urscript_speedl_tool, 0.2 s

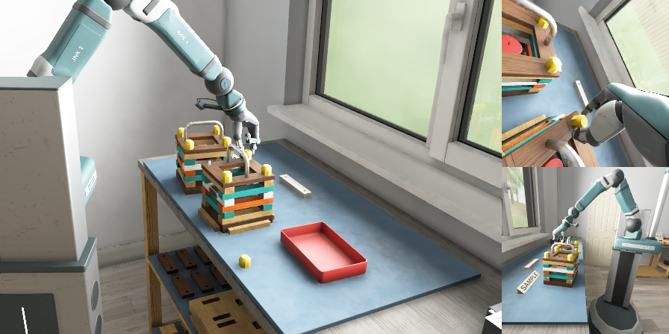R 7 537 1407, 9 97 -21, 65 11 76, 15, tips 14 25 124, 16 66 124, 7 43 69. Base. Camera 714, 1 38 92, 100 -3 0

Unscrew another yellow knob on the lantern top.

speedl(in_tool([-0.007, -0.004, 0.003, 0.10, 1.25, 1.76]), a=5)
rq_move(217)
set_thumb([0.000, 0.000, 0.000])
set_index([0.000, 0.000, 0.000])
set_middle([0.000, 0.000, 0.012])
set_base([0.000, 0.000, 0.00])
